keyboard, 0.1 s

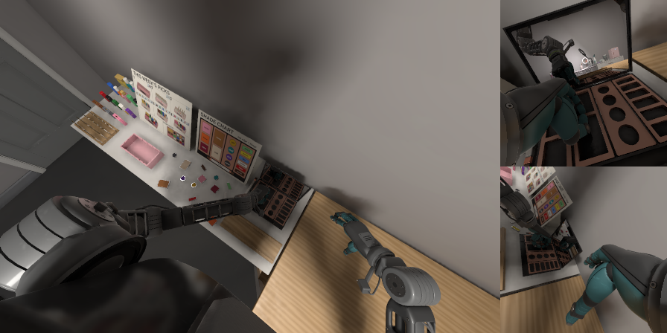R 316 633 -10, -1 100 1, -18 -1 98, 96, tips 15 -12 123, 21 106 124, 4 106 125, -13 107 122. L 84 894 164, 27 95 -15, -47 0 -88, 0, tips 17 -37 106, 19 -53 108, 7 -45 63, -10 -43 56. Base. Head 35 69. Camera 896, 0 93 36, 100 0 0

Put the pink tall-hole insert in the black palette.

L> thumb 0 2 1 index 0 -2 1
